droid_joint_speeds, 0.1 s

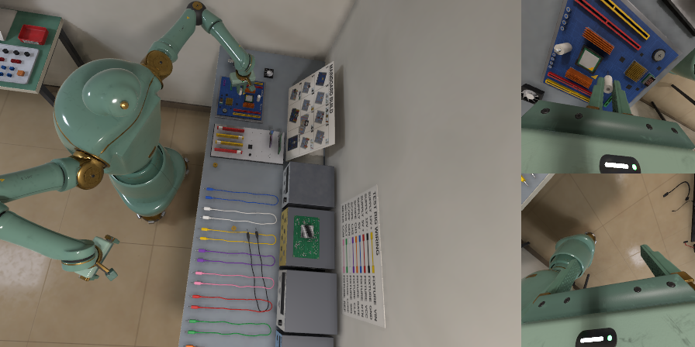R joints 38 143 -29 124 158 -84 25, 300 -458 276, 0 0 -100, 0 -100 0, 110. L joints 70 93 -65 118 119 -99 5, 384 460 89, 0 0 -100, -77 -64 0, 15. Torso joints 232. Base. Camera 647 -355 1371, 0 34 -94, 91 40 14

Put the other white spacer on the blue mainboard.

[0.01, 0.00, -0.01, 0.00, 0.00, 0.00, 0.00, 0.00, -0.04, -0.01, -0.04, 0.00, -0.08, 0.10, -0.03, 0.91, 0.000, 0.000, 0.000, 0.00]
